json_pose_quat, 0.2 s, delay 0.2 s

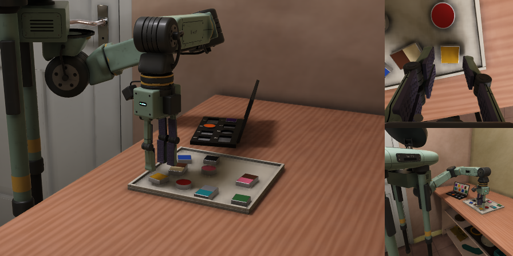R 413 -423 874, 2 -3 -100, -73 -68 0, 38. Base. Camera 297 -1476 1276, 16 94 -30, 99 -16 2
{"arm": {"position": [0.413, -0.423, 0.874], "rotation": [0.008, 0.918, -0.397, 0.015], "gripper": 0.038}, "base": [0.000, 0.000, 0.000]}

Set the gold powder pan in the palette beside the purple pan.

{"arm": {"position": [0.413, -0.423, 0.870], "rotation": [0.009, 0.918, -0.397, 0.017]}}
